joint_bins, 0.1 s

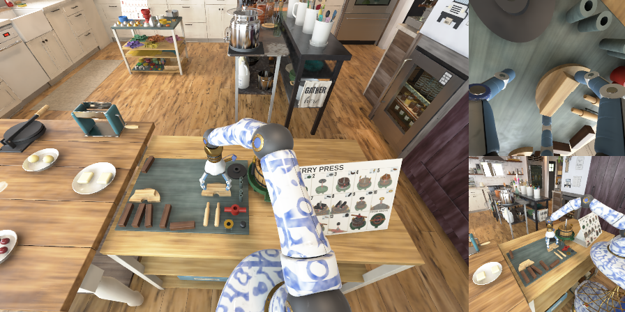R joints -10 61 27 75 -25 56 -139, 544 244 41, -11 0 -99, -99 1 11, 104, tips 0 -65 147, 50 29 146, -50 29 147. Torso joints 572. Base. Camera 19 153 795, 68 1 -74, 2 -100 0

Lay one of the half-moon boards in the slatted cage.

128 128 128 128 128 128 128 157 128 128 128 125 126 128 129 128 128 128 128 128 128
